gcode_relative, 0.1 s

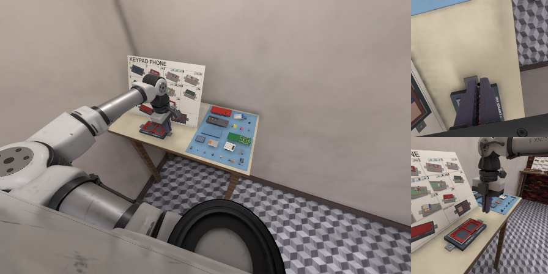R 624 307 58, 0 0 -100, -100 8 0, 4. Camera 244 21 531, 62 17 -77, 27 -96 0

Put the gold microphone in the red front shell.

G91 G1 X5.2 Y21.4 Z-0.3 A0.0 B0.0 C0.0 S6.4
